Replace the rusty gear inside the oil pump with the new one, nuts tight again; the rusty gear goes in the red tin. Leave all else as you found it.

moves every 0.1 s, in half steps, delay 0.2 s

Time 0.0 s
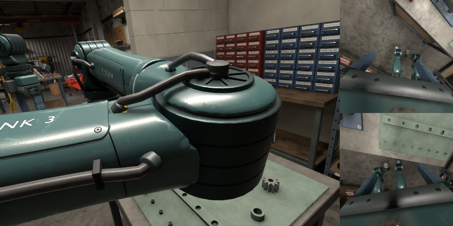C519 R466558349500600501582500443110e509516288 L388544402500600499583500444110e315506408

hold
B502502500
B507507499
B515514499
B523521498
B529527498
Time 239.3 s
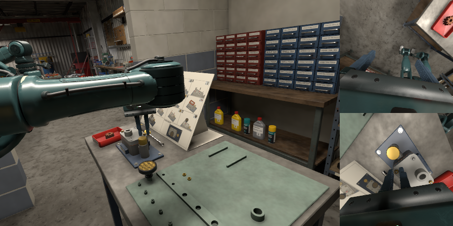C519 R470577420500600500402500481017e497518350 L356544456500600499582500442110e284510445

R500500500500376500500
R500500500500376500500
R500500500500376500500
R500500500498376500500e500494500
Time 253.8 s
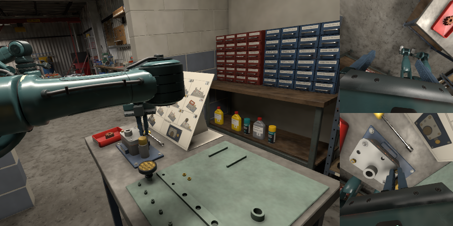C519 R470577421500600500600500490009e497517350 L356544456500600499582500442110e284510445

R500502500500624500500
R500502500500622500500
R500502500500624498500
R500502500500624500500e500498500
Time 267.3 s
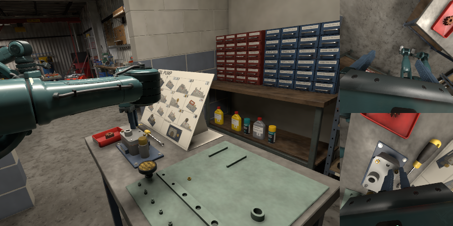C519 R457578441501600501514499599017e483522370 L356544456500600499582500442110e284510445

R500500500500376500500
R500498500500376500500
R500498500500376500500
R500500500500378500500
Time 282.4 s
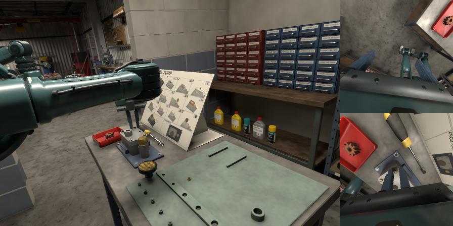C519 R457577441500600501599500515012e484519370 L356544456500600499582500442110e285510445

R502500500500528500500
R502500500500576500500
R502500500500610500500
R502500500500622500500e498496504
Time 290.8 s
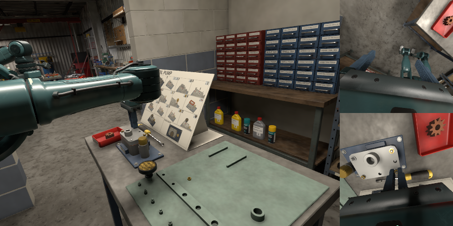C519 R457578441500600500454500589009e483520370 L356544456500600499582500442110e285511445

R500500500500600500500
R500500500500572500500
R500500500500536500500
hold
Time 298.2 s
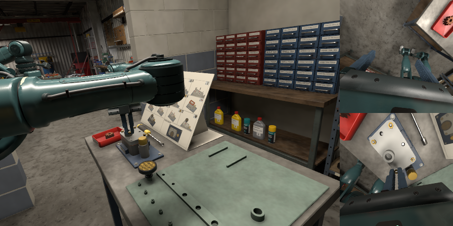C519 R458572415500600500599500514009e497517350 L356544456500600499582500442110e285510445

R502514492
R502518492
R502518494
R502514496
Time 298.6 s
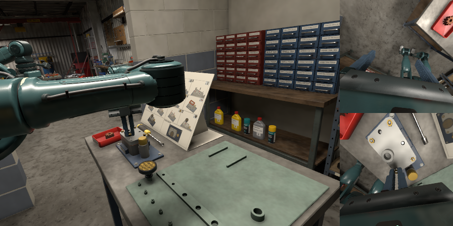C519 R458574414500600500599500514009e497518349 L356544456500600499582500442110e284510445

R502510498
R500506500502508498500
R500502500500548498500
R502502500500594500500
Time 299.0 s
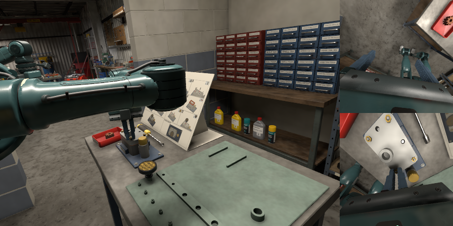C519 R458577413500600500599500514009e497519348 L356544456500600499582500442110e284510445

R502502500500618500500
R502502500500624500500
R502502500500624500500
R502502500500624500500e500500500
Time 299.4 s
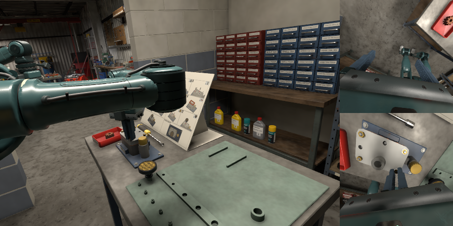C519 R458577413500600500586500450009e497520348 L356544456500600499582500442110e284510445

R502502500500624500500
R502502500500624500500
R502502500500624500500
R502502500500624498500
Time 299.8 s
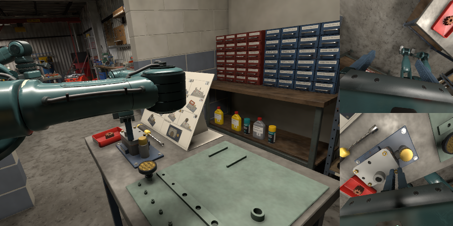C519 R458577413500600500514500401009e497520348 L356544456500600499582500442110e284510445

R502502500500624498500
R502502500500626500500
R502502500500624500500
R502502500500624498500
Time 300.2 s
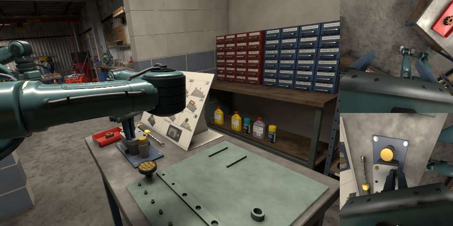C519 R458577413500600500432500427009e497522348 L356544456500600499582500442110e285510445

R502502500500624498500e500500500
R502502500500624500500
R502502500500624500500
R502502500500624498500
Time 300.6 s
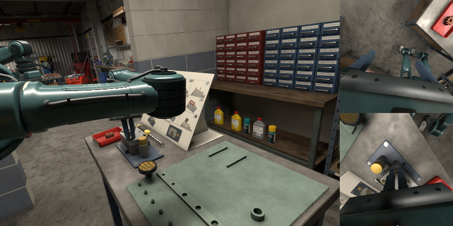C519 R458577413500600500400500508009e497523348 L356544456500600499582500442110e285510445

R502502500500624498500
R502502500500624500500
R502502500500624500500
R502502500500622500500
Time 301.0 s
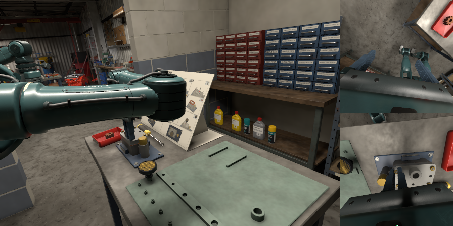C519 R458577413500600501444500583009e497524348 L356544456500600499582500442110e284510445

R502502500500608498500
R502502500500586498500
R502502500500550500500
R502502500500520500500
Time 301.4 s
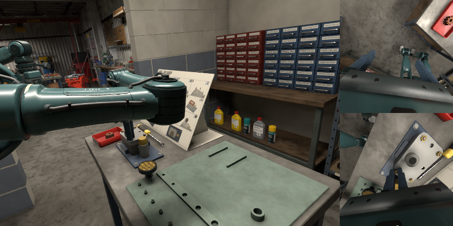C519 R458577413500600501523499597009e497526348 L356544456500600499582500442110e284510445

hold
hold
R502502500500498500510
R502502500500498500508
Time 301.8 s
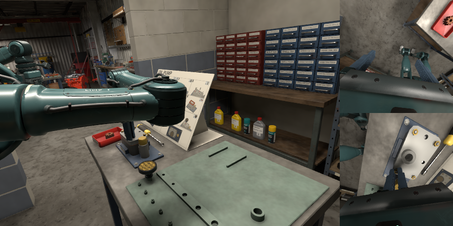C519 R458577413500600501537500593009e497527348 L356544456500600499582500442110e284510445

hold
hold
R498500500500492500500
R498500500500450500500e502488500
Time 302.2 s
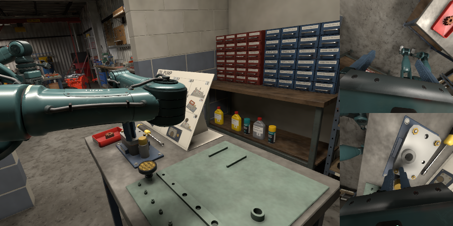C519 R459577413500600500537500593017e497527348 L356544456500600499582500442110e284510445

R500500500500404500500
R500498500500382500500
R500500500500378500500
R500500502500376500500
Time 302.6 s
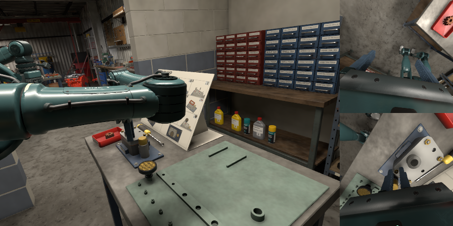C519 R459577413500600500492500600017e497525348 L356544456500600499582500442110e284510445

R500500500500376500500
R500498500500376500500
R500498500500376500500
R500500500500376500500e500488502
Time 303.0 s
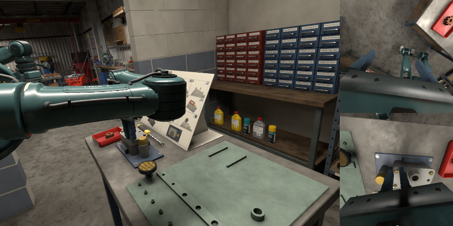C519 R458577413500600500418500557017e497524348 L356544456500600499582500442110e284510445

R500500500500376500500
R500498500500376500500
R500500500500376500500
R500500500500376500500
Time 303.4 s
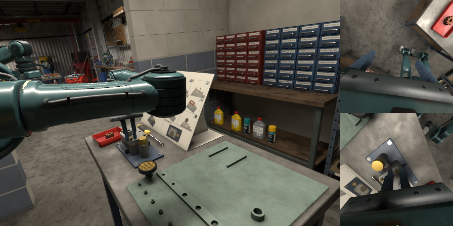C519 R458577413500600501404500471017e497522348 L356544456500600499582500442110e284510445

R500500500500376500500
R500498500500376500500
R500498500498376500500
R500500500498376500500
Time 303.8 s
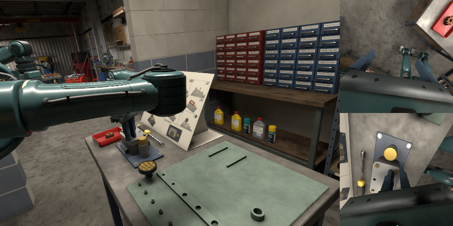C519 R458577413500600501464501407017e497522348 L356544456500600499582500442110e284510445

R500500502500376500500e500490502
R500500500500376500500
R500500500500376500500
R500500500500376500500
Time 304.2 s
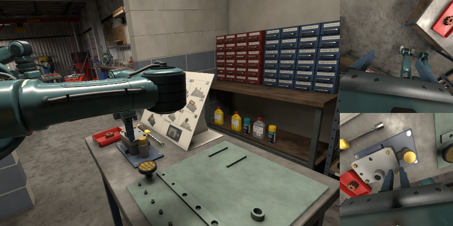C519 R458577413500600501550501413017e497520348 L356544456500600499582500442110e284510445

R500500500500380500500
R500498500500394500500
R500498500498414500500
R500500500500448500500
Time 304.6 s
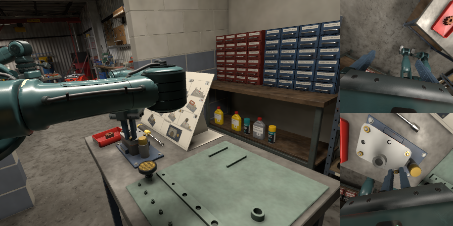C519 R458577413500600501598500483017e497520348 L356544456500600499582500442110e285510445

R498502500500480500500
hold
R500500500
R500500500500500500483
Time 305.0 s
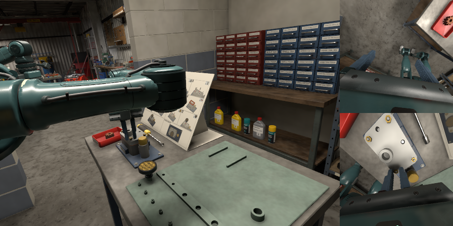C519 R458577413500600501599500515017e497520348 L356544456500600499582500442110e285510445

hold
hold
hold
R502500500500510500500
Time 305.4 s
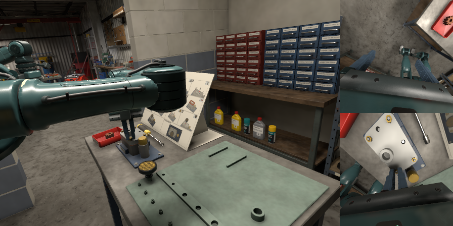C519 R458577413500600501599500515009e497520348 L356544456500600499582500442110e285510445

R502500500500550500500e500496500
R502500500500596500500
R502500500500618500500
R502500500500624500500
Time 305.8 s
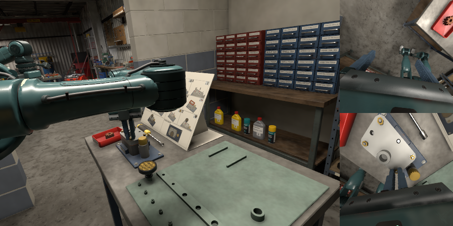C519 R458577413500600501600500491009e497519348 L356544456500600499582500442110e284510445

R502500500500624500500
R502500500500624500500
R502500500500624498500
R500500500500624498500e498498504
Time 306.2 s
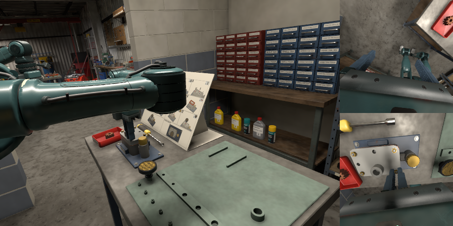C519 R458577413500600501556501417009e497520348 L356544456500600499582500442110e284510445

R500500500500624500500
R500500500500624500500
R502500500500624500500
R502500500500624500500
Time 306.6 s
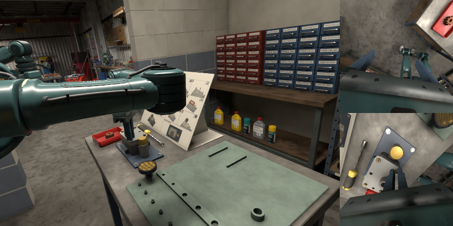C519 R458577413500600500469500405009e497521348 L356544456500600499582500442110e284510445

R502500500500624498500
R500500500500624498500
R500500500500624498500
R502500500502624500500e500500500
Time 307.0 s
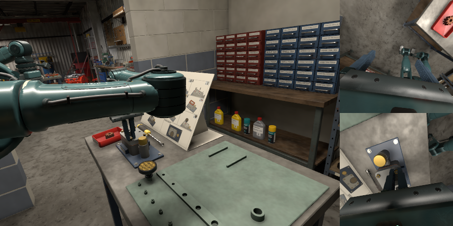C519 R458577413500600500407500464009e497522348 L356544456500600499582500442110e284510445

R502500500502624500500
R502500500500624500500
R502500500500624500500
R502500500500624498500
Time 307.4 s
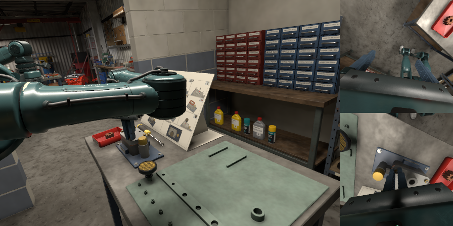C519 R458577413500600501414499551009e497523348 L356544456500600499582500442110e284510445

R502500500500624500500
R502500500500620500500
R502500500500608500500
R502500500500588500510
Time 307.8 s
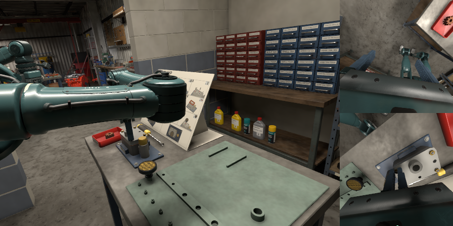C519 R458577413500600501486499599009e497525348 L356544456500600499582500442110e284510445

R502500500500552500508
hold
hold
R498500500498492500500
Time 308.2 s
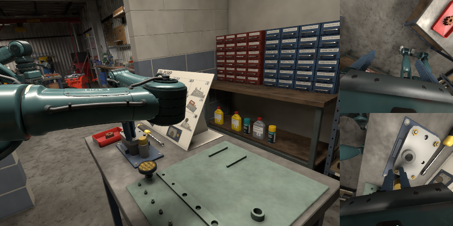C519 R459577413500600501537499593017e497527348 L356544456500600499582500442110e285510445

R498500500498450500500e500490504
R500500500500404500500
R500500500500380500500
R500500500500376500500
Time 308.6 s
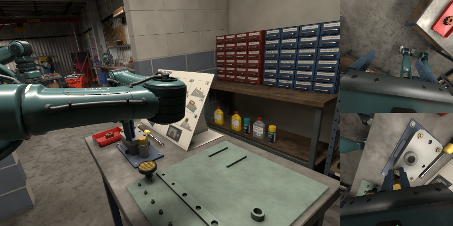C519 R458577413500600500514500599017e497526348 L356544456500600499582500442110e285510445

R500500500500376500500
R500500500500376500500
R500500500500376500500e500488502
R500500500500376500500
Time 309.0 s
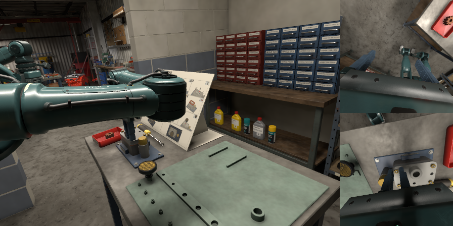C519 R458577413500600500432500573017e497525348 L356544456500600499582500442110e285510445

R500500500500376500500
R500500500500376500500
R500500500500378500500
R500500500500376500500
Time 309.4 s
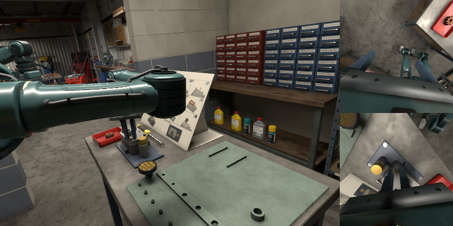C519 R458577413500600500400500492017e497523348 L356544456500600499582500442110e284510445

R500500500500376500500
R500500500500376500500
R500500500498376500500e500490502
R500500500498376500500
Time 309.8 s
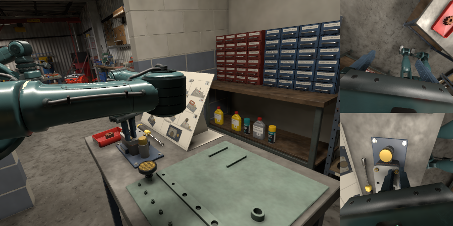C519 R458577413500600501444501417017e497522348 L356544456500600499582500442110e284510445

R500500500500376500500
R500500500500376500500
R500500500500376500500
R500500500500376500500
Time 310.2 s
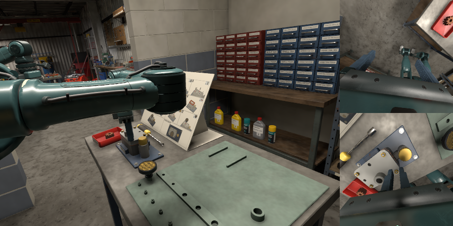C519 R458577413500600501529501404017e497521348 L356544456500600499582500442110e284510445

R500500500500376500500
R500500500500378500500e500486502
R500500500498392500500
R500498500498414500500
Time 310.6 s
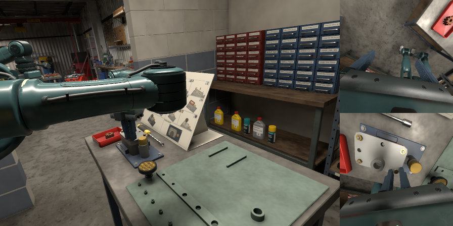C519 R458577413500600501593500463017e497520348 L356544456500600499582500442110e284510445

R500498500500450500500
R500500500500480500500
hold
hold
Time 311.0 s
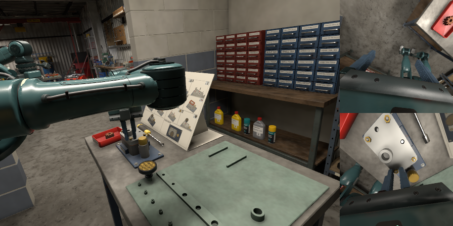C519 R458577413500600500599500514017e497519348 L356544456500600499582500442110e285510445

R500500500500502500483
hold
hold
hold
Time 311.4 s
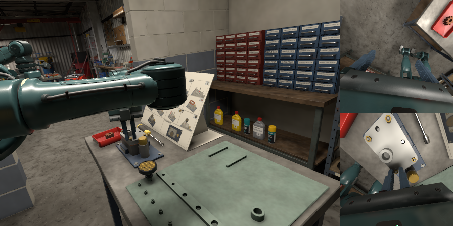C519 R458577413500600500599500514011e497519349 L356544456500600499582500442110e285510445

R502500500500508500500
R502500500500550500500
R502500500500596500500
R502500500500618498500
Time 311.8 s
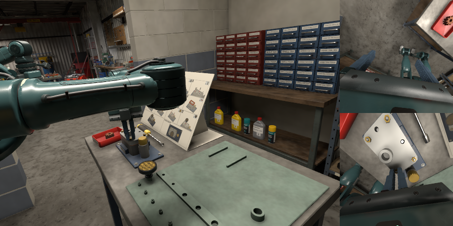C519 R458577413500600500600500509009e497519349 L356544456500600499582500442110e285510445

R502500500500622498500
R502500500502624500500
R502500500502624500500
R502500500500624500500
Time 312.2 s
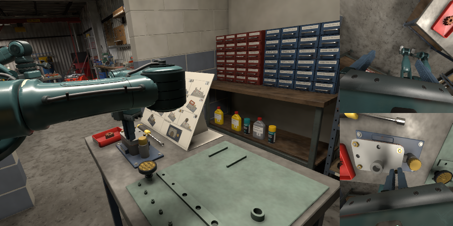C519 R458577413500600500573500432009e497520349 L356544456500600499582500442110e285510445

R502500500500624500500
R502500500500624500500
R502500500500624498500
R502500500500624498500
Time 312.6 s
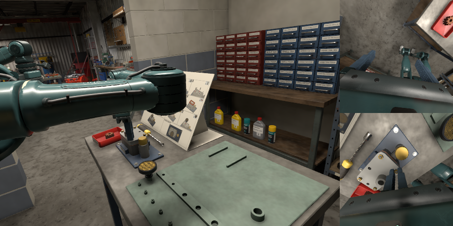C519 R458577413500600501492501400009e497521348 L356544456500600499582500442110e285510445

R502500500500624500500e500498500
R502500500500624500500
R502500500500624500500
R502500500500624498500
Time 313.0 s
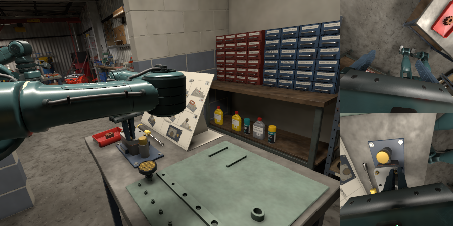C519 R458577413500600500417500444009e497522348 L356544456500600499582500442110e285510445

R502500500500624498500
R502500500500624498500
R502500500500624500500
R502500500500624500500
